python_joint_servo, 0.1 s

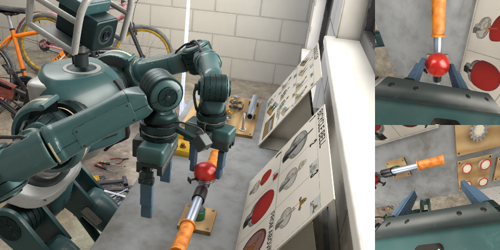R joints 144 71 -112 106 -65 113 -143, 355 -369 183, 0 0 -100, 0 -100 0, 110. L joints 115 -12 -94 64 -64 92 -27, 412 -143 114, 0 -1 -100, 97 -22 0, 57. Torso joints 251. Base. Camera 537 -1032 656, -18 88 -43, 97 23 6
right.servo_j([2.511, 1.247, -1.961, 1.851, -1.139, 1.974, -2.502])
right.gripper.move(0.110)
left.servo_j([2.004, -0.213, -1.641, 1.115, -1.116, 1.609, -0.473])
left.gripper.move(0.057)
torso.move(0.251)
base.move(0.000, 0.000, 0.000)

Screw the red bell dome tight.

right.servo_j([2.512, 1.245, -1.960, 1.851, -1.138, 1.975, -2.501])
left.servo_j([1.969, -0.210, -1.592, 1.123, -1.176, 1.642, -0.950])
left.gripper.move(0.045)
